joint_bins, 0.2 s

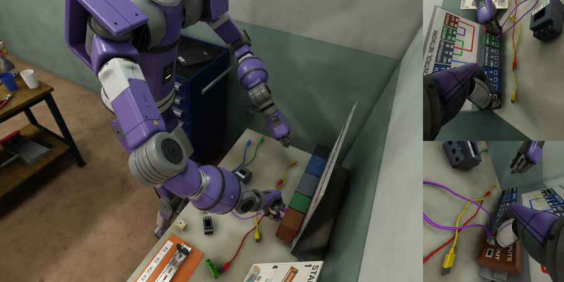R joints 78 31 -114 70 60 4 -37, 526 -80 732, 57 2 -82, 0 100 2, 0, tips 16 37 124, 16 59 125, 7 45 62, -10 43 55. L joints 27 49 -48 110 -3 -42 9, 437 212 788, 43 38 -82, -66 75 0, 7, tips 15 -31 124, 15 -62 125, 6 -43 74, -10 -40 66. Torso joints 486. Base. Camera 562 -591 1526, -36 62 -70, 85 52 2

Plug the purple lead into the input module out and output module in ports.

134 125 119 125 129 132 135 0 128 130 126 128 126 126 128 128 128 128 128 128 128 128 128 128 128 128 128 19 128 128 128 128 128 128 128 128 128 128 128 128 128 128 128 128
